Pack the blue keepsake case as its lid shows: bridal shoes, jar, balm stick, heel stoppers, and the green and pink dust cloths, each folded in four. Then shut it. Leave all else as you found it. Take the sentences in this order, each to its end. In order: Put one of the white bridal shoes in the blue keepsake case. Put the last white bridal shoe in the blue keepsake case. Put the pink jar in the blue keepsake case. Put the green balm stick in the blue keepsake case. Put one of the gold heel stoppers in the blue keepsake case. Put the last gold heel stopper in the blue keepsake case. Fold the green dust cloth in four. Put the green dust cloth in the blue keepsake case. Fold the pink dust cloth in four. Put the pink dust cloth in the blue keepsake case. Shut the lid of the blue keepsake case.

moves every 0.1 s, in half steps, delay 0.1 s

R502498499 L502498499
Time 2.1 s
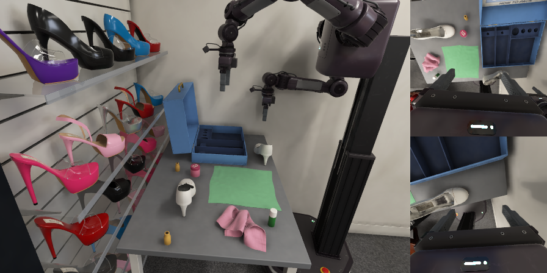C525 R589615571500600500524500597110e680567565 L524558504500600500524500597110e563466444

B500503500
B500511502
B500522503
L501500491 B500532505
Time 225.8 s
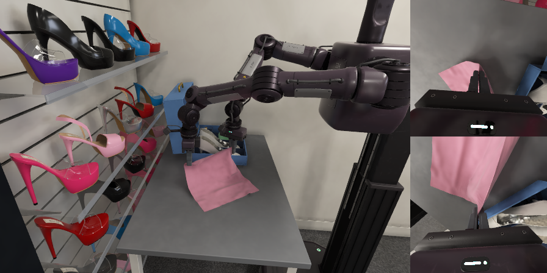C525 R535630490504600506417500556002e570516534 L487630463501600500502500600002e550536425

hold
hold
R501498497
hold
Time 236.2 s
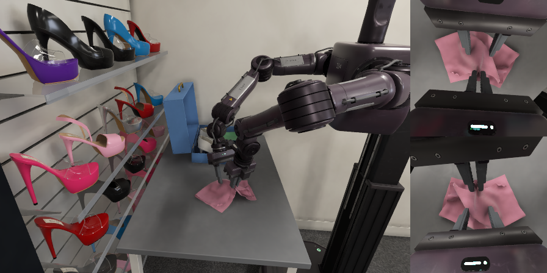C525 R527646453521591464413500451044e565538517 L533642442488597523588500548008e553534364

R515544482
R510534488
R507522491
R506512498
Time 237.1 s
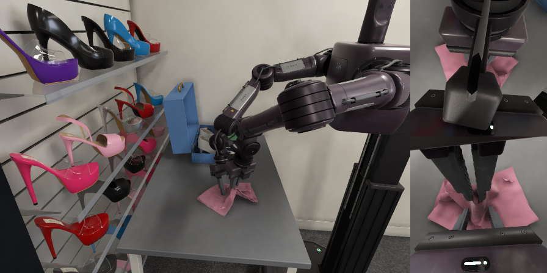C525 R529655448521591463412500452044e566546511 L533642442488597523588500548008e553534364

hold
hold
R503500501498500501490
R503500503498500501490
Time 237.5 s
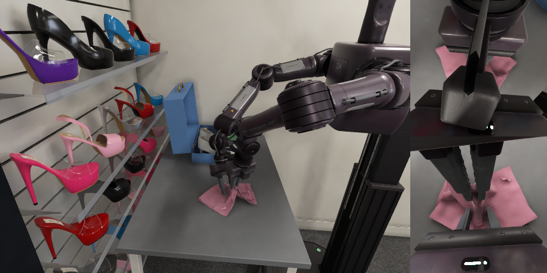C525 R529655448521591464412501452034e566546511 L533642442488597523588500548008e553534364

R505498502500500500490
hold
R503500501501500502490
R503500501501500502490
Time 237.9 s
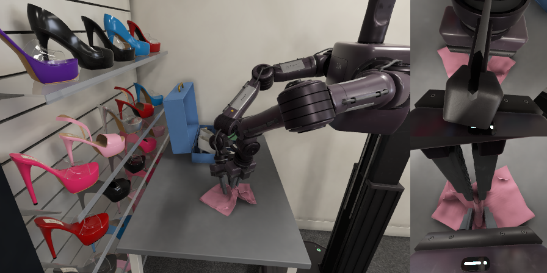C525 R529655448521591463412500452024e566546511 L533642442488597523588500548008e553534364

R503498501500500500490
R503498501500500500490
R503500501500500500493
R503500501500500500493
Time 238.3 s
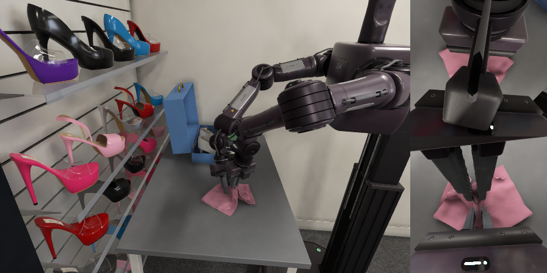C525 R529655448520591463413500452015e566546511 L533642442488597523588500548008e553534364

R503500501500500500493
hold
hold
hold
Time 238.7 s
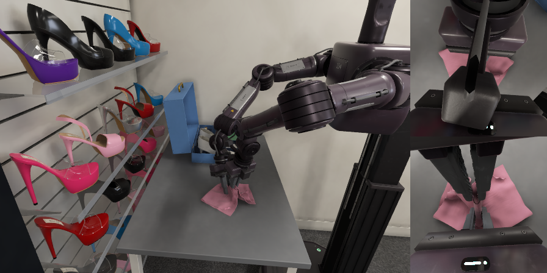C525 R529655448521591464413500452015e566546511 L533642442488597523588500548008e553534364

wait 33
L503498501500500500514
hold
hold
hold
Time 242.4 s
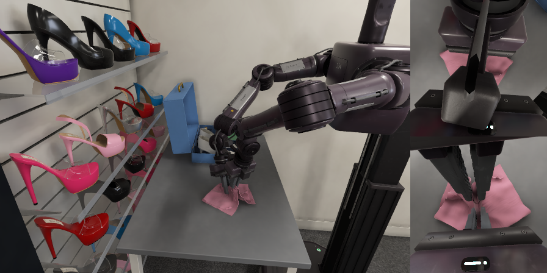C525 R529655448521591464412500452009e566546511 L533642442488597523588499548008e553534364

hold
hold
L502490499
L504474494
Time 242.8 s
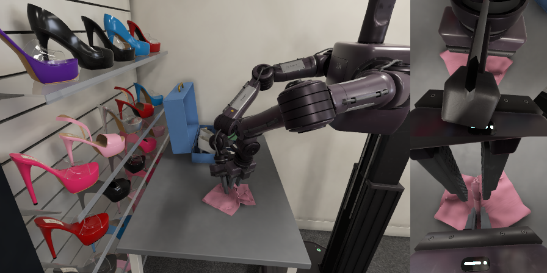C525 R529655448521591464412500452009e566546511 L533641442488597523588499548022e553534364

L511462483503500503500
L522460467508500506500
R503494503501500502500 L529466451516500509500
R503484503503500503500 L536476440521500512500
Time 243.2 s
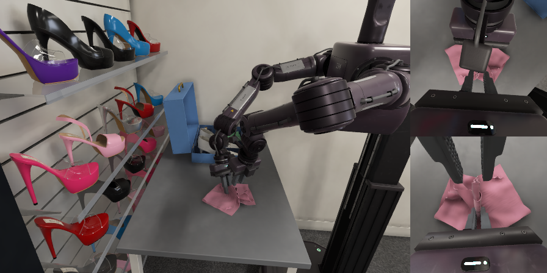C525 R529655448520591463413500452008e566546511 L535634437485595527588500548022e558531356

R501470504508500506500 L536486445521500512500
R500456506513500506500 L529490458517500511500
R499450509513500508500 L517492475511500507500
R499450509513500508500 L507496491
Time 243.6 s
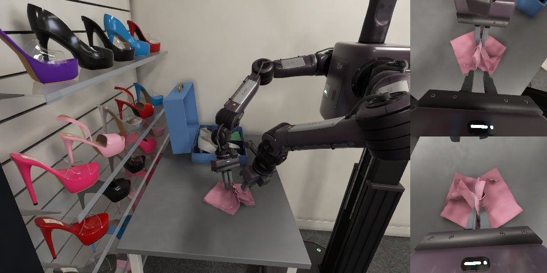C525 R529648449517594470412500452006e565541512 L542631425477589540587500549022e578532336

R499456509513500506500
R499464504510500505500
R503478501508500504500
R504490501
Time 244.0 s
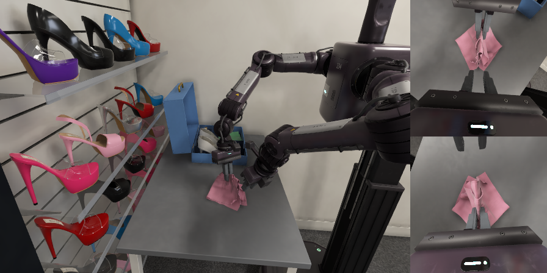C525 R528640450512597478412500452006e565532513 L542631425477588541588500548022e581532334

hold
hold
hold
hold
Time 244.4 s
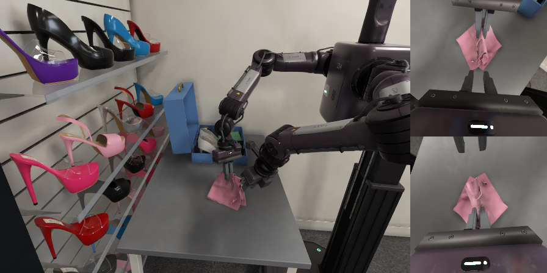C525 R528639450512597479412500452006e565531512 L542631425477588541587500548022e581532334

hold
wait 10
R504486505503500501500
R507470508506500504500
R510454511511502507500
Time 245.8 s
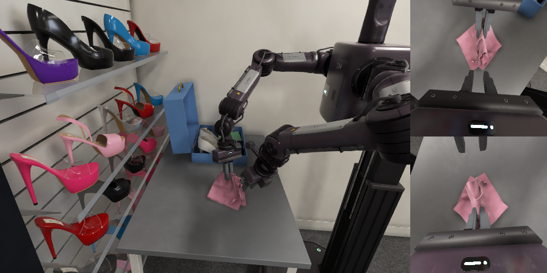C525 R528638450511597480412500452006e565531512 L542631425477588541587500548022e581532334

R514444514513504508500
R514440516515504507500
R514440516515504507500
R519444523515504507500
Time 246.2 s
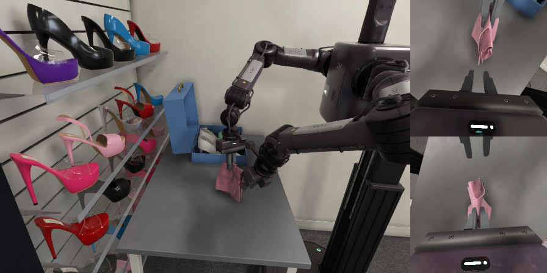C525 R530627453505599489411500454006e565521514 L542631425477588541587500548022e581532334

R526452531513504506500e508458512
R538464542508506504500e511464530 Le500506500
R547474553504510501500
R554482563502510499500
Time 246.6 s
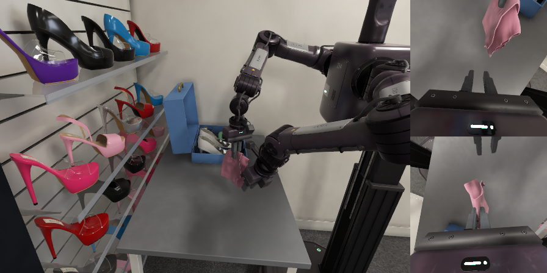C525 R535617459500600498410500457006e567512519 L542631425477588541588500548022e581533334

R560486566500510500500
R560490568500512500500
R558490568500512500500e531486568
R557492571500512500500
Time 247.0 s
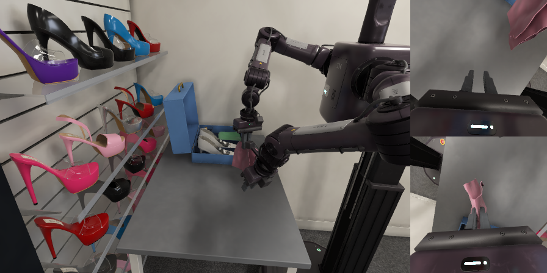C525 R547614473500600499406499465006e572509535 L542631425477588541588500548022e582533334

R553492572500510500500
R550496575501510497500
R547498579501512497500
R543500578500512500500e555498565
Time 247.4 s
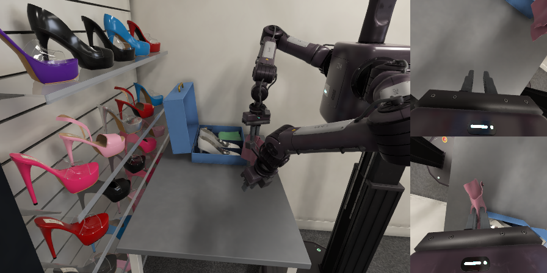C525 R559612489500600499404500473006e581507551 L542631425477588541587500548022e582533334

R539502580500510500500
R536502583500510500500
R534506583500512500500e575532569
R532506584500512500500e582536564
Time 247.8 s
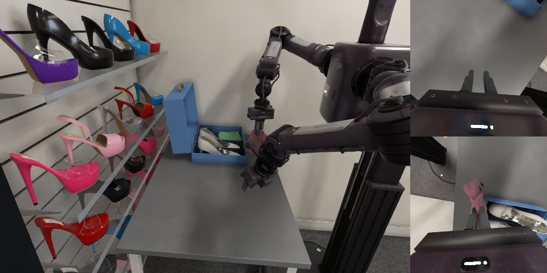C525 R567613506500600498402500481006e596508566 L542631425477588541587500548022e582533334

R533508586502512499500e585532554
R530506583502510499500e586536546
R526508580501510497500e584542538
R522510579501510497500e578536529
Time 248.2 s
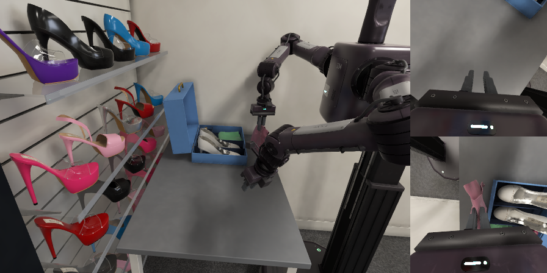C525 R574614525500600498401500490006e615516579 L542631425477588541587500548022e582533334

R520510580501508497500e570528517
R515512577501508497500e559524511
R512512574501508497500
R509512573501508497500
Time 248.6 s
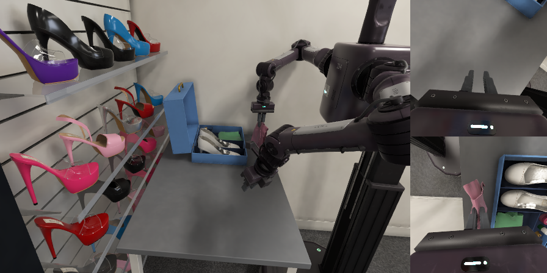C525 R577617542502600498400502496006e632524584 L542631425477588541587500548022e582534334

R507512574501506497500
R507512574501506497500
R507512574501508497500
R507514574501508497500
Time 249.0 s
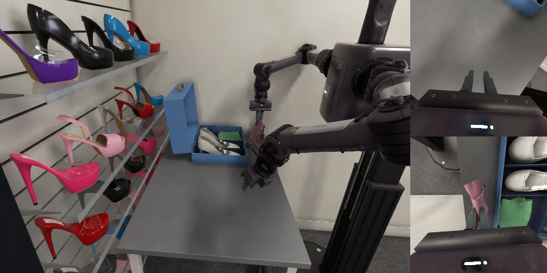C525 R579620558504600498400504502006e641528584 L542631425477588541587500548022e582533334

R506512570501506496500
R506510557501506497500
R505506538
R505502520500502500500
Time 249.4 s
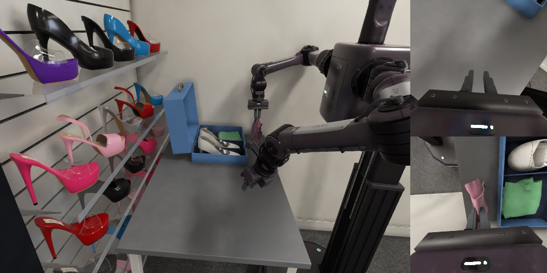C525 R580623574506600498400507507006e644530584 L542631425477588541587500548022e582533334

hold
hold
R501498497502500499500
hold
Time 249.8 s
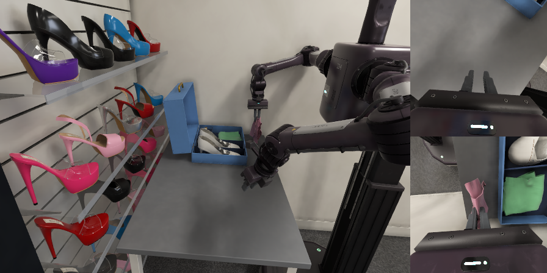C525 R580623576506600498401507508006e645530584 L542631425477588541587500548022e582533334

hold
hold
hold
hold
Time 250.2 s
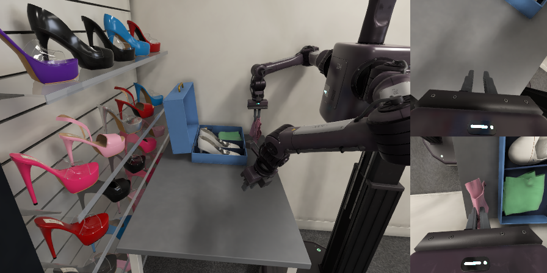C525 R580623576507600498401507508006e644530584 L542631425477588541587500548022e582533334

hold
hold
hold
hold
R489502500499500496500
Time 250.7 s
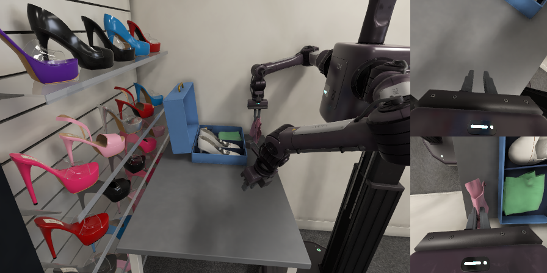C525 R580623576507600498401507508006e644530584 L542631425477588541587500548022e582533334

R477508502499500490500
R462514505500500483500e401478495
R451518505499500479500e383484487
R446522504497500480500
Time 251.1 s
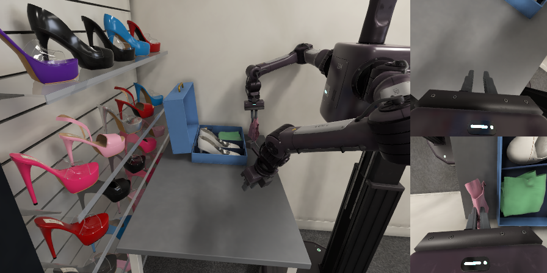C525 R575625577514599498401514508006e632527584 L542631425477588541587500548022e582533334

R448524504498500484500
R451528505500500487500
R453532504501500491495
R451534505501500496500
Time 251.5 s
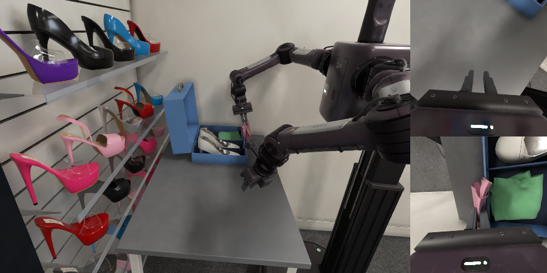C525 R563631578527596496404528507006e608527578 L542631425477588541587500548022e581533334

R449532506501500497500
R446528504
R444526503
R446524504499500504500
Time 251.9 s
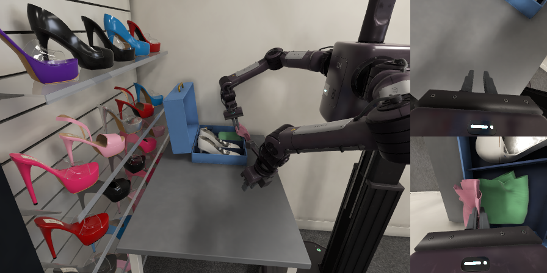C525 R552639580531595496405531508004e593534568 L542631425477588541587500548022e582533334

R448524504501500510500
R453524504502500512500
R456522503501500515500
R465518502500500513500
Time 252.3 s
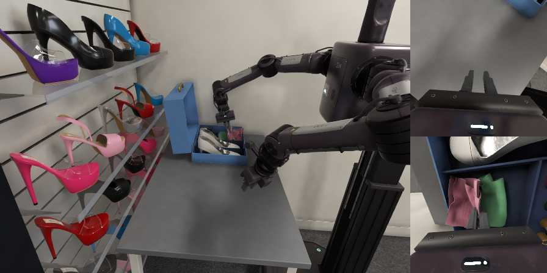C525 R540645580526597497404526508004e583541557 L542631425477588541587500548022e582533334

R477512502501500508516
R489504500e491504486
R499500498501500502500e497496497
Re499502496
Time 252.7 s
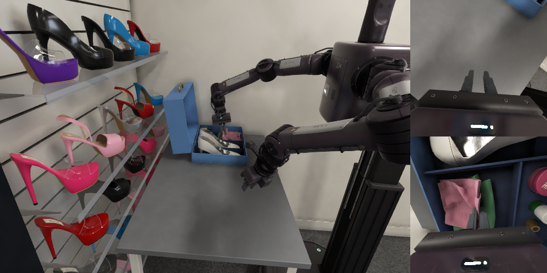C525 R533648581519598497402520508010e581544553 L542631425477588541587500548022e582533334

R504496501501500502500
R498498501501500504500
R487496500500500506500
R477492500501500510500
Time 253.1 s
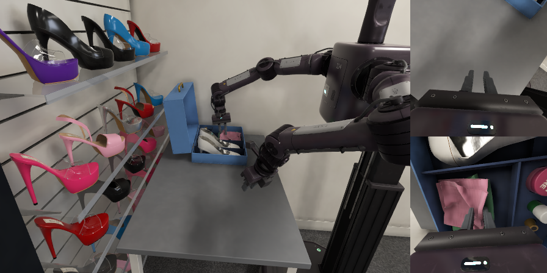C525 R532648581518598497402518508020e581543555 L542631425477588541587500548022e582533334

R472482499501500515500
R484456497
R497432497499500504500
R504422494501500504500
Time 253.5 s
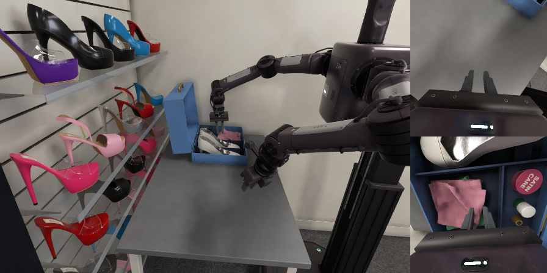C525 R527643581510599498401511508020e583540558 L542631425477588541587500548022e582533334

R506424494
R504440494
R503460497
R503480497
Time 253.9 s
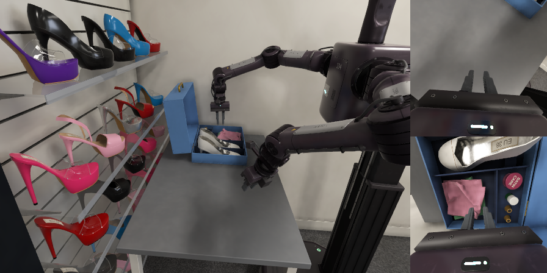C525 R527628580508600498401509508020e588529564 L542631425477588541587500548022e582533334

hold
hold
hold
hold
R504498499
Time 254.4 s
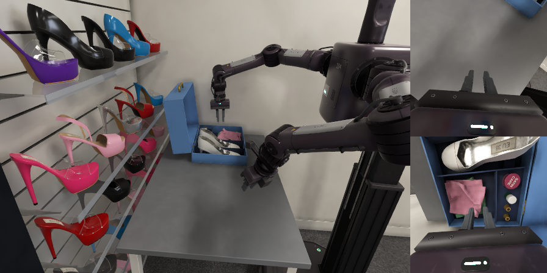C525 R527626580509600498401509508020e589528564 L542631425477588541587500548022e582533334

R503498497
hold
R504498499
hold
R504498499
R504498499501500502492
R508504506506500504500
